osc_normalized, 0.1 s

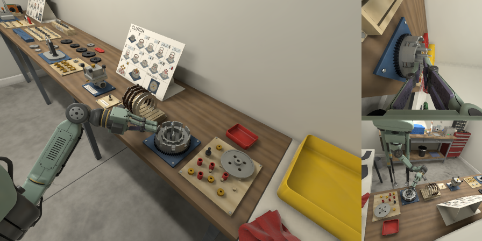R 629 161 84, 78 -58 -26, 21 -15 97, 7. Base. Camera 378 -246 547, 52 54 -66, 76 -64 8

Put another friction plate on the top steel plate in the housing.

[-0.002, 0.003, 0.041, -0.012, -0.013, 0.000, 0.86, 0.000, 0.000, 0.000]
